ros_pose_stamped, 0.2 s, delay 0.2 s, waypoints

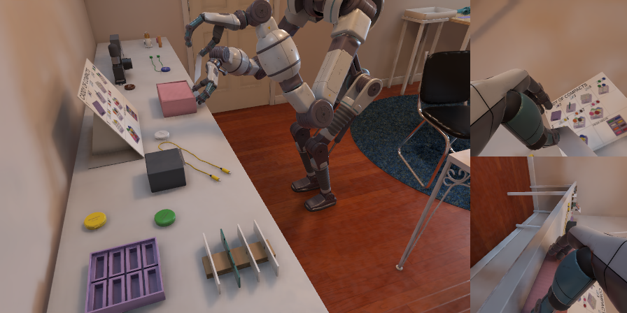R 750 -2 855, 82 6 -58, -8 100 -1, 111, tips 22 -8 153, 30 124 155, 6 124 154. L 772 266 1153, 64 3 -77, -77 -3 -64, 43, tips 21 -26 154, 30 -90 154, 6 -90 154. Base. Camera 973 1411 1448, -23 -79 -56, -96 30 -2
right_pose: {position: {x: 0.7499, y: -0.0019, z: 0.8551}, orientation: {x: -0.040, y: 0.887, z: 0.012, w: 0.461}}
right_gripper: {position: 0.1109}
right_thumb: {thumb_x: 0.0215, thumb_y: -0.0076, thumb_z: 0.1532}
right_index: {index_x: 0.0299, index_y: 0.1236, index_z: 0.1546}
right_middle: {middle_x: 0.0061, middle_y: 0.1238, middle_z: 0.1544}
left_pose: {position: {x: 0.7719, y: 0.2659, z: 1.1528}, orientation: {x: -0.679, y: 0.651, z: -0.235, w: 0.247}}
left_gripper: {position: 0.0430}
left_thumb: {thumb_x: 0.0213, thumb_y: -0.0263, thumb_z: 0.1541}
left_index: {index_x: 0.0296, index_y: -0.0897, index_z: 0.1544}
left_middle: {middle_x: 0.0059, middle_y: -0.0897, middle_z: 0.1541}
base: {forward: 0.0000, left: 0.0000, turn_left: 0.000}

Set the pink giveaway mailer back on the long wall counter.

right_pose: {position: {x: 0.7615, y: -0.0014, z: 0.8554}, orientation: {x: -0.037, y: 0.886, z: 0.015, w: 0.461}}
right_gripper: {position: 0.1104}
right_thumb: {thumb_x: 0.0213, thumb_y: -0.0066, thumb_z: 0.1532}
right_index: {index_x: 0.0299, index_y: 0.1232, index_z: 0.1546}
right_middle: {middle_x: 0.0060, middle_y: 0.1232, middle_z: 0.1545}
left_pose: {position: {x: 0.7717, y: 0.2653, z: 1.1527}, orientation: {x: -0.677, y: 0.651, z: -0.236, w: 0.250}}
left_gripper: {position: 0.0435}
left_thumb: {thumb_x: 0.0214, thumb_y: -0.0263, thumb_z: 0.1531}
left_index: {index_x: 0.0296, index_y: -0.0892, index_z: 0.1543}
left_middle: {middle_x: 0.0060, middle_y: -0.0892, middle_z: 0.1541}
